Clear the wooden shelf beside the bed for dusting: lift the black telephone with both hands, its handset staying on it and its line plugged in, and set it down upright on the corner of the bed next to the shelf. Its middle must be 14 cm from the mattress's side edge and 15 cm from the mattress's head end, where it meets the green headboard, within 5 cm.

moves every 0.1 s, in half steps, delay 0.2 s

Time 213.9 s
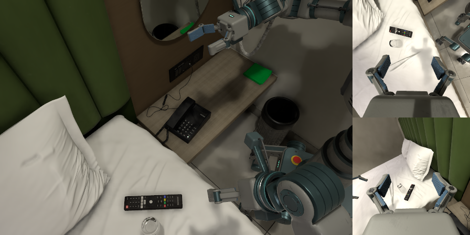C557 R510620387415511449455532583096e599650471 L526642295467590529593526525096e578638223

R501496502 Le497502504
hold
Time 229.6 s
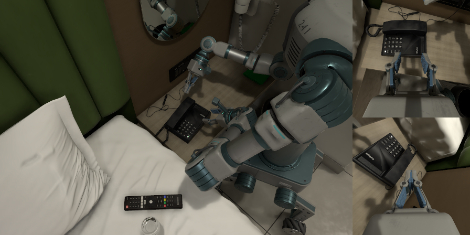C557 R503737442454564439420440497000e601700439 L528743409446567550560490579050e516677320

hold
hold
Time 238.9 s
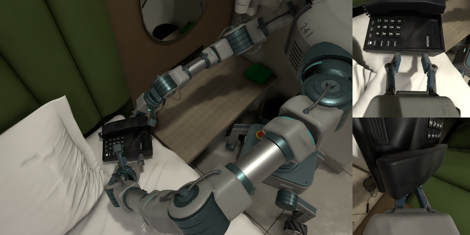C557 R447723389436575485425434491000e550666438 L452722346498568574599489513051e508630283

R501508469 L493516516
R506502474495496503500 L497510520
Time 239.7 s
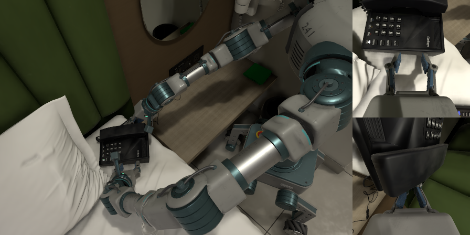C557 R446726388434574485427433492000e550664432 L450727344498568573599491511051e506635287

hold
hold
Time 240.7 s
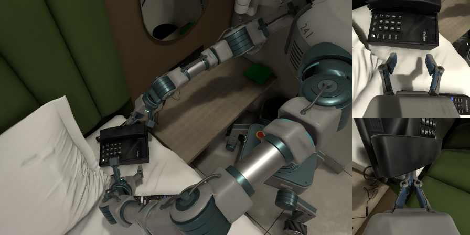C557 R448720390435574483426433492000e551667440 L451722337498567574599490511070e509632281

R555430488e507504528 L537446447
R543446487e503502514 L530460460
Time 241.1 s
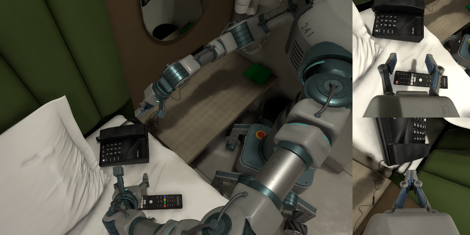C557 R460703388435574482426433492000e554670452 L459709324497567574599491512070e522622267

hold
hold
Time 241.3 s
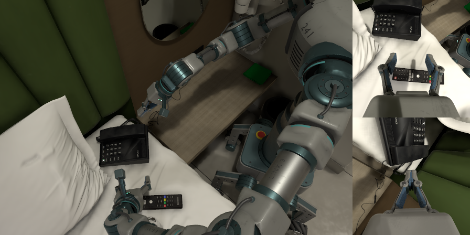C557 R461702388435574482426433492000e554670452 L460708323498567574599491512070e523622266

L503496501
hold
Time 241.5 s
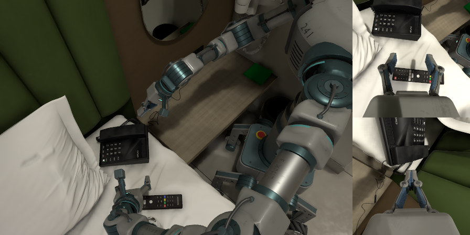C557 R461702388435574482426433492000e554670452 L460708323498567574599490511070e523622266

L503494501
L504494500
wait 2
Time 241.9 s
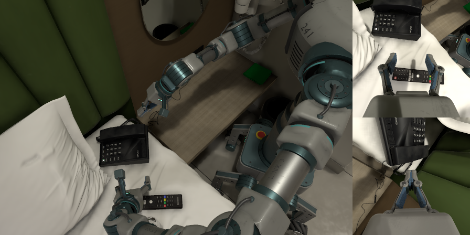C557 R461702388435574482426433492000e554670452 L460708323498567574599490511070e523622266

hold
R503498501500500500540
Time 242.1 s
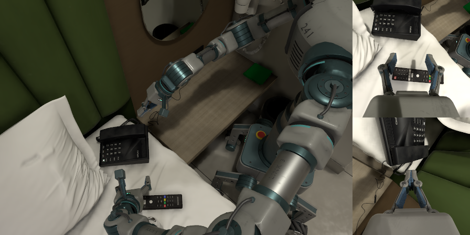C557 R461702388435574482426433492000e554670452 L460708323498567574599490511070e524622266

R503496501500500500540
R503496501500500500540
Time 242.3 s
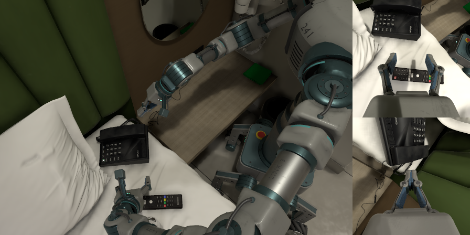C557 R461702388435574482426433492000e554670452 L460708323498567574599490511070e524622266

R503496501501500502540
R503496501501500502527
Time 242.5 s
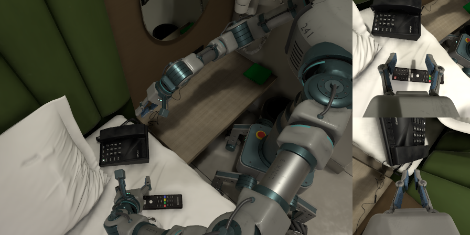C557 R461702388435574482426433492023e554670452 L460708323498567574599490511070e524622266

hold
hold
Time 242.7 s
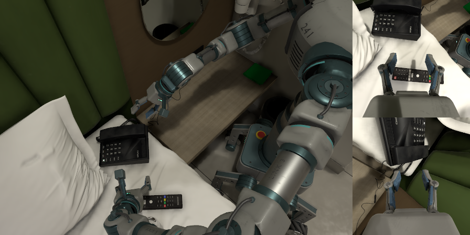C557 R461702388435574483426433492059e554670452 L460708323498567574599490511070e524622266

hold
hold
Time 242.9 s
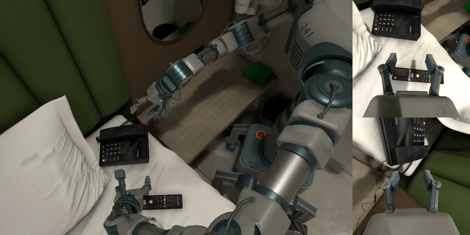C557 R461702388435574483426433492059e554670452 L460708323498567574599490511070e524622266

hold
hold
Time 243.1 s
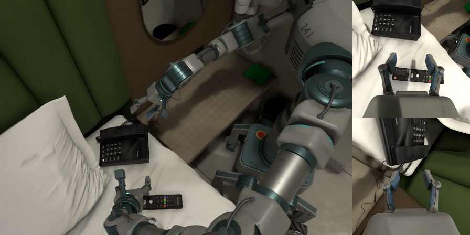C557 R461702388435574483426433492059e554670452 L460708323498567574599490511070e524622266

hold
hold
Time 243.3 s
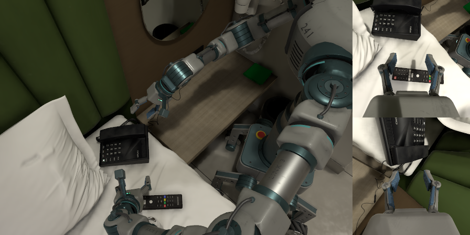C557 R461702388435574483426433492059e554670452 L460708323498567574599490511070e524622266

hold
hold
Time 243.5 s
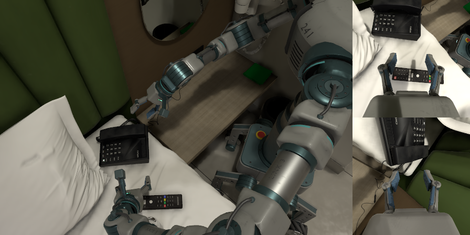C557 R461702388435574483426433492059e554670452 L460708323498567574599490511070e524622266

done
